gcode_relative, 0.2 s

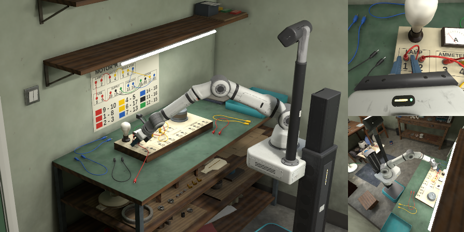R 665 537 65, 63 17 -76, 26 -97 0, 24. Base. Camera -1267 2177 1337, 65 -65 -40, -71 -71 1

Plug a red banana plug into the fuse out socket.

G91 G1 X-4.5 Y-1.6 Z5.8
